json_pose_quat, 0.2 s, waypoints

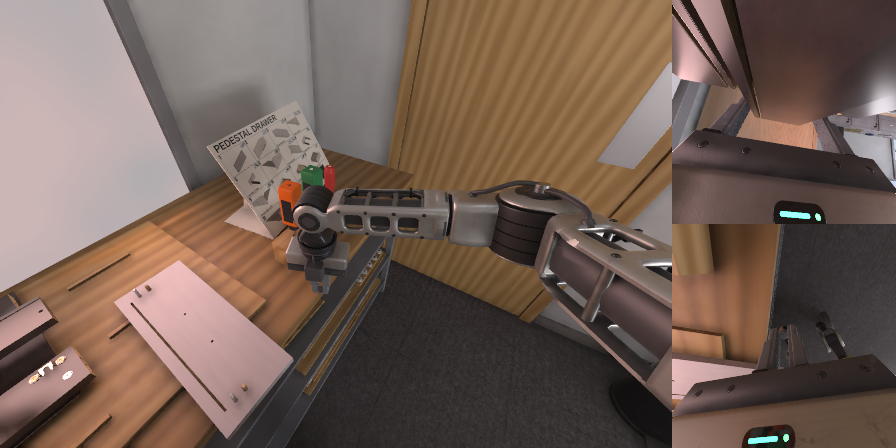R 449 -8 81, 0 0 -100, -26 -96 0, 12. L 218 736 79, -55 44 -71, -64 -77 2, 87. Base. Camera 124 -8 543, 75 -8 -66, -10 -99 0
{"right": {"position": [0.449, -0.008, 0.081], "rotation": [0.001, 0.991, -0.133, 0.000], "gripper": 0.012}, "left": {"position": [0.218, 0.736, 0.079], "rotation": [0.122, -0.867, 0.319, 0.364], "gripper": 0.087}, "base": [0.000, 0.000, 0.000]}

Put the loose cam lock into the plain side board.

{"right": {"rotation": [0.001, 0.991, -0.136, 0.001], "gripper": 0.000}, "left": {"position": [0.240, 0.656, 0.112], "rotation": [0.035, -0.879, 0.368, 0.303], "gripper": 0.066}}
